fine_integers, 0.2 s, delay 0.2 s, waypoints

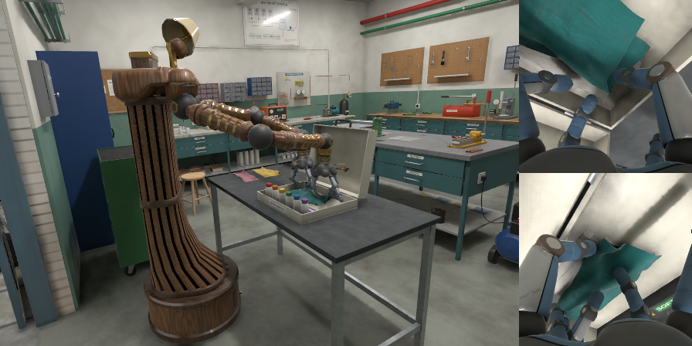R 766 -334 47, 0 0 -100, -98 -21 0, 45, tips 0 -32 179, 143 0 160, 0 32 179, -138 0 164. L 704 -150 49, 0 0 -100, -99 -15 0, 43, tips 0 31 178, 143 0 160, 0 -32 178, -144 0 159. Base. Camera 202 -1811 590, 14 96 -26, 99 -16 -5
76584,-33378,4667,-24479,19686,76,4467,0,-3211,17902,14310,-13,15998,20,3216,17878,-13845,5,16405,70351,-14977,4866,23828,-20462,-29,4297,0,3078,17824,14304,-11,16001,5,-3179,17840,-14400,-1,15946,0,0,0

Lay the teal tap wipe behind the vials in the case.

77439,-33113,4667,-24478,19684,56,4429,0,-3258,17914,14581,-14,15726,6,3244,17872,-14636,5,15761,71205,-14713,4866,23841,-20465,-21,4564,0,3253,17859,14576,-11,15731,26,-3257,17864,-14564,-1,15824,-29,38,1
